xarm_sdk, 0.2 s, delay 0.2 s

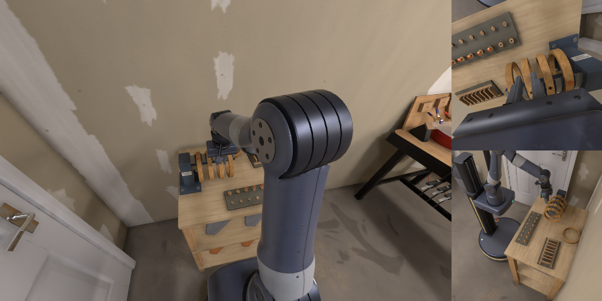R 507 77 192, 17 1 -99, -4 100 1, 19. Base. Head -10 43. Camera 23 140 711, 72 -12 -68, -17 -99 0
arm.set_servo_cartesian([506.8, 76.6, 192.3, 179.6, 9.8, -178.0])
arm.set_gripper_position(147)
base.move(0.0, 0.0, 0.0)
head.move(-9.7, 42.9)

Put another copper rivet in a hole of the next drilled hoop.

arm.set_servo_cartesian([474.3, -4.1, 138.4, 179.7, 2.1, -177.5])
base.move(0.2, 0.0, 0.0)
